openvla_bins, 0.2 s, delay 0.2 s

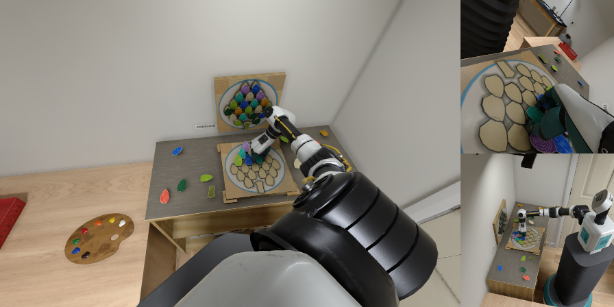R 138 26 877, 2 61 80, -90 36 -25, 15, tips 15 27 124, 15 70 125, 7 44 67, -10 42 60, -22 40 54. Base. Head -40 52. Camera 746, 0 -61 -79

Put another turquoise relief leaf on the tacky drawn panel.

129 125 122 128 128 128 58 128 125 128 128 132 128 128 128 128 128 128 128 128 128 128 128 128 128 128 128
